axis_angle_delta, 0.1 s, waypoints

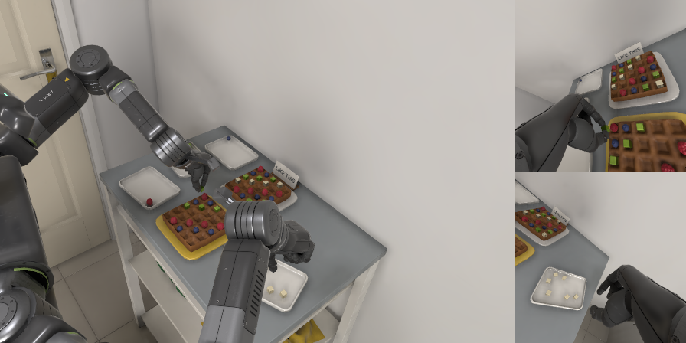R 492 -282 174, 0 0 -100, 98 18 0, 12, tips 15 27 125, 15 66 126, 6 44 74, -10 40 66, -22 39 60. L 496 99 80, 1 1 -100, -82 -58 -1, 2, tips 15 -34 124, 16 -58 126, 7 -44 69, -10 -41 61, -22 -40 56. Base. Camera 145 -672 827, 44 63 -63, 85 -53 6

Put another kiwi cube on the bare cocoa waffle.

right position: 0.0 0.1 -0.1; rotation: -0.14 -0.04 -0.99 0.8; gripper: 1.2; thumb: 0.0 0.0 0.0; index: 0.0 0.0 0.0; middle: 0.0 0.0 0.0; ring: 0.0 0.0 0.0; little: 0.0 0.0 0.0
left position: -4.4 -9.0 0.0; rotation: -0.01 0.02 -1.00 16.6; gripper: 0.0; thumb: 0.1 -0.5 -0.2; index: 0.1 0.5 -0.1; middle: 0.0 0.0 0.0; ring: 0.0 0.0 0.1; little: 0.0 0.1 0.0
base: 0.0 0.0 0.0
